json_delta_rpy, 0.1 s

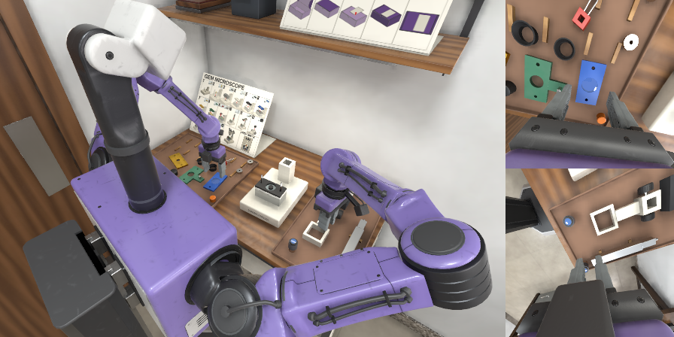R 450 -170 172, 0 0 -100, 100 0 0, 22. L 429 335 67, 0 0 -100, 30 -95 0, 66. Base. Camera -64 -403 812, 53 55 -64, 72 -69 0

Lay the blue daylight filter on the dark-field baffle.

{}
